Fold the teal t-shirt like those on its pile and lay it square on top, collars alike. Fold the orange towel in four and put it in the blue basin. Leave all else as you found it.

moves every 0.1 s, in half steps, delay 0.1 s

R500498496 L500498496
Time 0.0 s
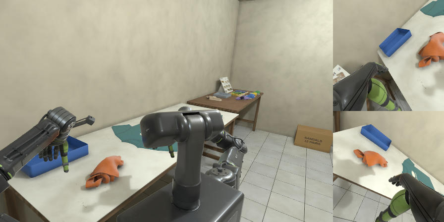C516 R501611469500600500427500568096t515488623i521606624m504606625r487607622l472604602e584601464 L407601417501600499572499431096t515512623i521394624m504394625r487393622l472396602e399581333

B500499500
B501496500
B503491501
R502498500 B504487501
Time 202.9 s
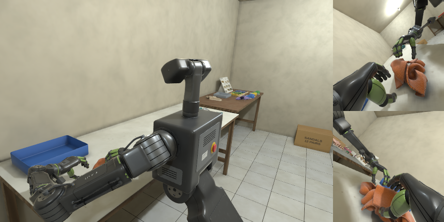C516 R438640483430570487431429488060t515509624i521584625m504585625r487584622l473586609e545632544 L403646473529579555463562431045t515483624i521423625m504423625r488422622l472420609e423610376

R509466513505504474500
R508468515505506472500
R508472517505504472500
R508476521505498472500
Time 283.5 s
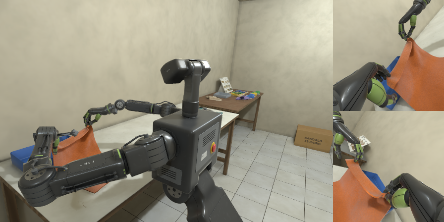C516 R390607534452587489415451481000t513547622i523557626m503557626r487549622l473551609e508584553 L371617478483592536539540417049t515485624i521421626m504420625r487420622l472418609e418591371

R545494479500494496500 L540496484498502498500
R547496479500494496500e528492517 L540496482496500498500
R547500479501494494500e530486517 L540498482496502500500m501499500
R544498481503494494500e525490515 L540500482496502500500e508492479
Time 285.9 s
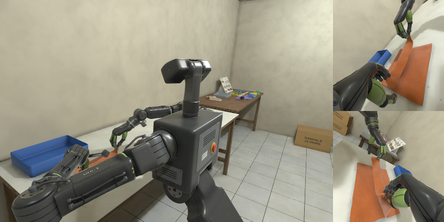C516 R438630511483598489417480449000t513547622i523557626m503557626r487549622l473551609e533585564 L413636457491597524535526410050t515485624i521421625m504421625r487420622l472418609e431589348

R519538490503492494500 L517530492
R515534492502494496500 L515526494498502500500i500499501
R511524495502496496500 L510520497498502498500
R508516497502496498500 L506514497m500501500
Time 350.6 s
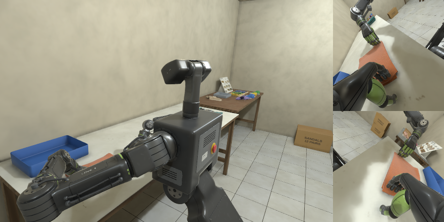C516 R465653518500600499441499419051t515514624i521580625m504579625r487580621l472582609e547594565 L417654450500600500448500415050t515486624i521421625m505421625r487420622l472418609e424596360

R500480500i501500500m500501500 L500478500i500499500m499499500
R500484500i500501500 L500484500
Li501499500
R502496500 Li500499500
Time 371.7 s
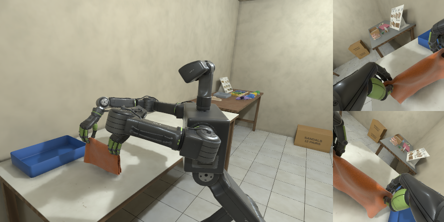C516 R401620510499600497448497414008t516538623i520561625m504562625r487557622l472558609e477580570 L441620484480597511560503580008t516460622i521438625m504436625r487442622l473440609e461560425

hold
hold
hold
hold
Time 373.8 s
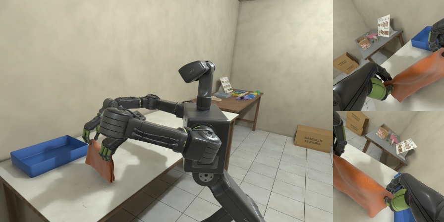C516 R407619503495600496425493434008t514538623i521561625m504562626r487557622l472558609e481577575 L438619466482597515582506558007t517460622i521438625m504437625r487442622l473440609e464554400

R521496476500524502500 L489496455498524502500m500504498l500501500
R523496476500524502500 L489496455500524502500t500488495i499511496
R523494474498524502500t503514495e495488493 L489496455500522504500
R523496474498524500500 L487494456500522504500
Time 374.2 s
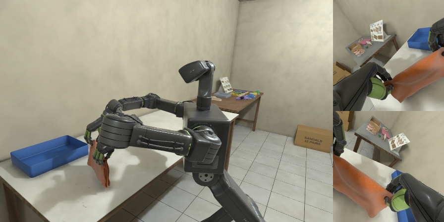C516 R412619498492600496413491451008t513538623i521561625m504562626r487557622l472558609e480574575 L434619455484597517591508540007t517459622i521438625m504437625r487442622l473441609e470555381

R523496474500524500500 L486494458500524502500i500511497
R525496473500524502500 L486496458498524502500
R525494471500522502500m500493498 L486494458500524504500
R523496472500524502500l500499500 L486494460500524502500
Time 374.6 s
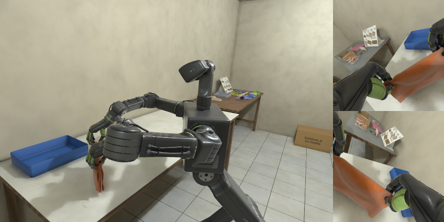C516 R416618492490599497407490465008t513539623i521560625m504562626r487557622l472558609e478573572 L431618447485597519596510525007t518459622i521437626m504437625r487443622l473441609e476557370

R523496470500524502500 L486496460500522502500
R525496471500524502500i500491497 L486496462500522502500
R525496471500524502500 L486496464500524504500
R526496469500524502500 L484494466500524504500
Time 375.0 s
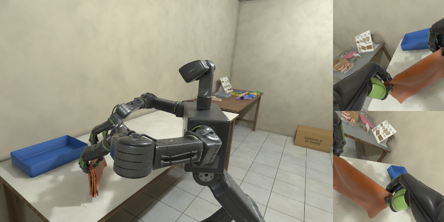C516 R421618485488599499402488485007t512538623i521560625m504562626r487557622l472558609e473573563 L428618438488597522599511505007t518459622i521437626m504437625r487443622l473441609e487561356

R526496469500522502500e479488455 L486496466500522502500
R523496472500520502500 L487496470500520502500
R521496476500518502500 L491496475500518502500
R514494481500514502500r500498500 L492494483500514502500
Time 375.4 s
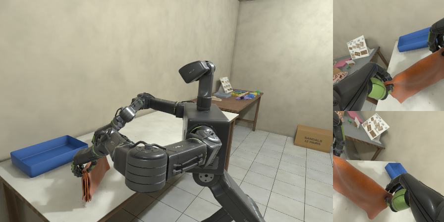C516 R425617480487599500401487499007t512538623i522559625m504562626r487557622l472557609e469571556 L425618431489597523599513491007t518459622i521437626m504437624r487443622l473441609e493563352

R511498489500510500500 L495496489500510502500
R506498497500506500500
hold
L502498502
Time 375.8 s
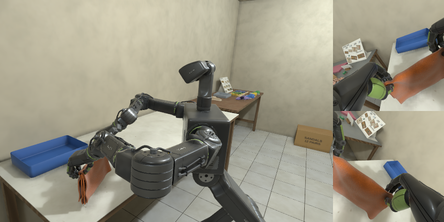C516 R427617476486599501401486507007t512538623i522559625m504562626r487556622l472557609e467571551 L423617428490597524598514483006t519459622i521437626m504437624r487443622l473441609e495564350

hold
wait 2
L504496504
R502498504 Le498490504
L502496504500502500500
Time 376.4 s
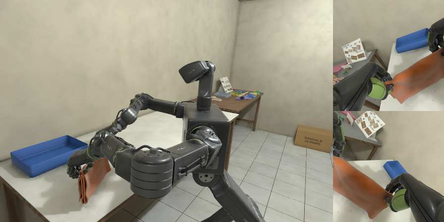C516 R427617476486599501401486507007t512538623i522559625m504562626r487556622l472557609e467571551 L423617429490597524598514483006t519459622i521437626m504437624r487443622l473441609e495564350

L502498502
hold
hold
hold
R504498502
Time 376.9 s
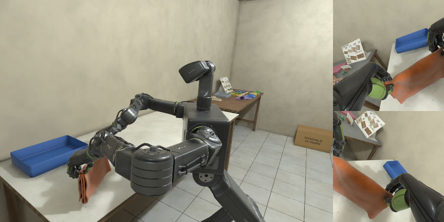C516 R427617477486599501401486507007t512538623i522559625m504562626r487556622l472557609e467571551 L423617429490597524597514483006t519459622i521437626m504437624r487443622l473441609e495562350

B504503494
B511508482
B520514467
R494502497 B528519454
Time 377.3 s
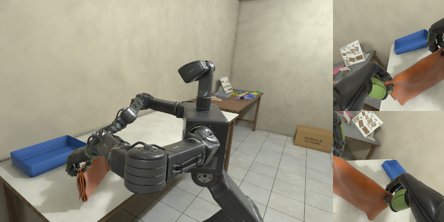C516 R426617480486599502402486510007t512538623i522559625m504562626r487556622l472557609e467571552 L419617432491597525597514479006t519459622i521437626m504437624r487443622l473441609e490563350

L494502499500500498500 B535523443
B540527434
B543528429
B544528428
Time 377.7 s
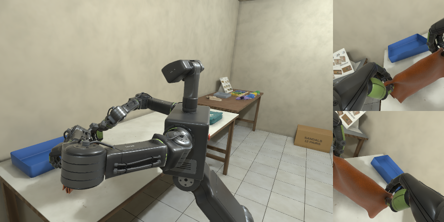C516 R412617492487599504405486528007t511538623i522559624m504562626r487556622l472557609e467571556 L397617446496597526592514462006t519459622i521437626m504438624r487443622l473441609e456562353

B544528430
B540526434
B535523443
B528519453
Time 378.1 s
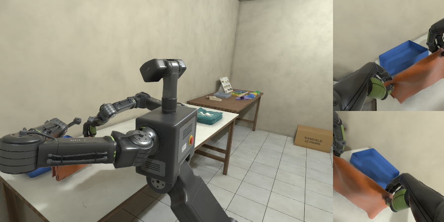C516 R400617510488599507413486547007t511538623i522559624m504562626r487556622l472557609e468571561 L376618468502597526582513444006t519459622i521437626m504438624r487443622l473441609e414562365

Rt506515495 B520514466
B511508480
hold
Rl500499500
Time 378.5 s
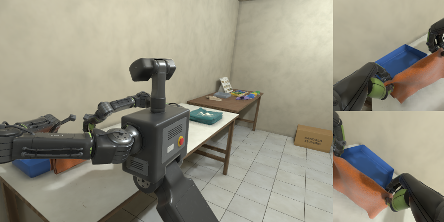C516 R396617518489599508417486555007t511539623i522559624m504562626r487556622l472557609e469571564 L369617479504597526576513437006t519459622i521437626m504438624r487443622l473441609e393562374

hold
hold
Rm500493497 L496502500
hold
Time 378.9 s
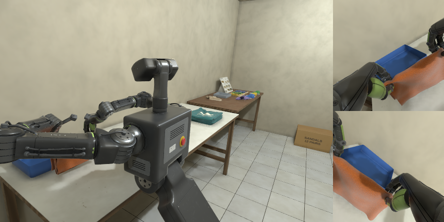C516 R397617518488599508417486555007t511539623i522559624m504562626r487556622l472557609e469571563 L370617478504597526576514437006t519459622i521437626m504438624r487443622l473441609e394562374

hold
hold
L504496500
hold
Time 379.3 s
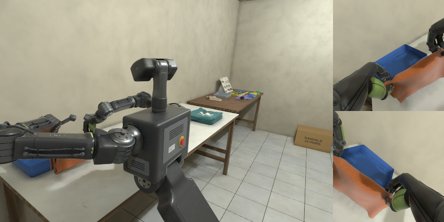C516 R397617518489599508417486555006t511539623i522559624m504562626r487556622l472557609e468571563 L369617478504597526576514437006t519459622i521437626m504438624r487443622l473441609e394562374

R502498500
hold
hold
hold
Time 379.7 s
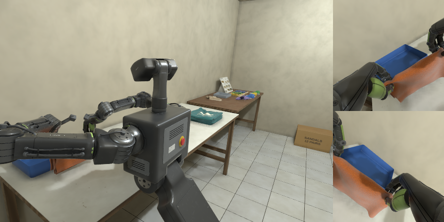C516 R397617518489599508417486555006t511539623i522559624m504562626r487556622l472557609e468571563 L369617478504597526576514437006t519459622i521437626m504438624r487443622l473441609e394562374

hold
hold
hold
hold
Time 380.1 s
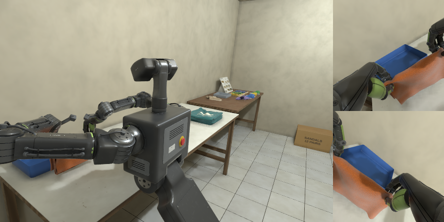C516 R397617518489599508417486555006t511539623i522559624m504562626r487556622l472557609e468571563 L369617478504597526576514437006t519459622i521437626m504438624r487443622l473441609e394562374

hold
hold
hold
hold
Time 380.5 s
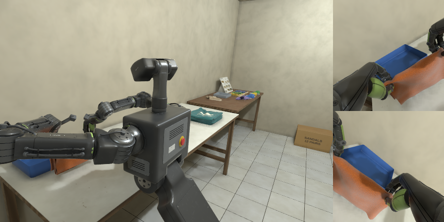C516 R397617518489599508417486555006t511539623i522559624m504562626r487556622l472557609e468571563 L369617478504597526576514437006t519459622i521437626m504438624r487443622l473441609e394562374

hold
hold
hold
hold
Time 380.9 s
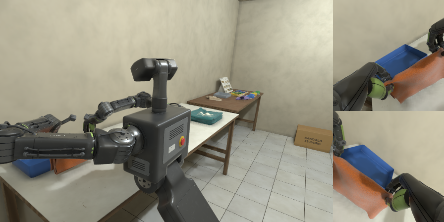C516 R397617518489599508417486555006t511539623i522559624m504562626r487556622l472557609e468571563 L369617478504597526576514437006t519459622i521437626m504438624r487443622l473441609e394562374

hold
hold
hold
hold
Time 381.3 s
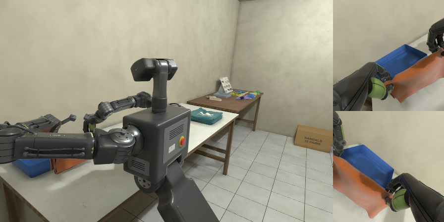C516 R397617518489599508417486555006t511539623i522559624m504562626r487556622l472557609e468571563 L369617478504597526576514437006t519459622i521437626m504438624r487443622l473441609e394562374

hold
hold
hold
hold
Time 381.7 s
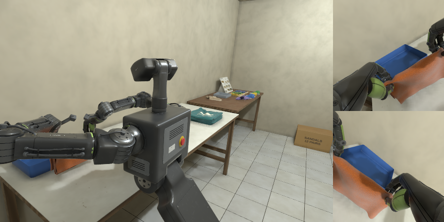C516 R397617518489599508417486555006t511539623i522559624m504562626r487556622l472557609e468571563 L369617478504597526576514437006t519459622i521437626m504438624r487443622l473441609e394562374

hold
hold
hold
hold
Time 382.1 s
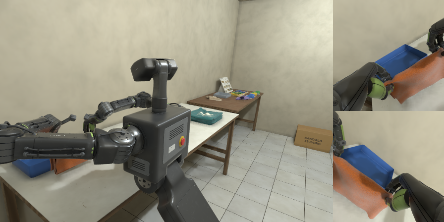C516 R397617518489599508417486555006t511539623i522559624m504562626r487556622l472557609e468571563 L369617478504597526576514437006t519459622i521437626m504438624r487443622l473441609e394562374

hold
R498498504 L498498504
R491498507 L491498507
R483498510500500502500 L485498510502500502500
R477498512 L481498512
